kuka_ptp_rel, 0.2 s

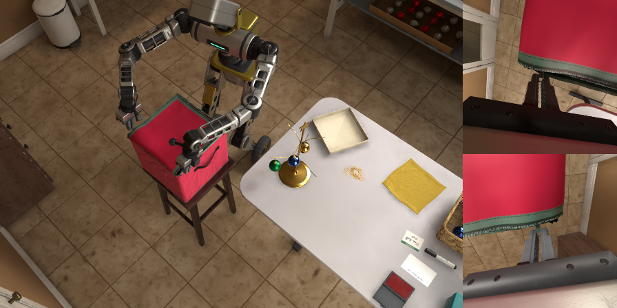R joints 82 29 -71 72 -111 96 -45, 586 -194 951, 20 -5 -98, 97 -10 21, 7. L joints 91 18 -82 45 -94 81 -74, 651 157 961, 23 -13 -97, -95 17 -25, 7. Torso joints 371. Base. Camera 1257 777 2569, -41 -27 -87, -50 87 -3

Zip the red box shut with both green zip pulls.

R: PTP_REL {A1 1.19, A2 -1.69, A3 -2.23, A4 1.56, A5 -0.60, A6 5.23, A7 3.35}
R: GRIP(0.0)
L: PTP_REL {A1 -0.02, A2 0.01, A3 0.02, A4 -0.06, A5 0.02, A6 -0.01, A7 -0.07}
L: GRIP(0.0)
